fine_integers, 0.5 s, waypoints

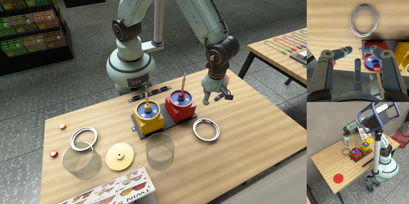R 476 213 213, -3 15 -99, -56 -82 -11, 33, tips 0 -24 146, 21 12 146, -21 12 145. Base. Camera 793 -185 718, -61 24 -76, 39 92 -3
47607,21268,21277,-28708,8826,1122,3253,0,-2427,14599,2104,1229,14556,-2103,1189,14524,0,0,0

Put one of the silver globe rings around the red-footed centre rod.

53787,27201,4903,-31783,4777,383,3557,0,-2567,14680,2207,1294,14665,-2245,1347,14635,12,2,0
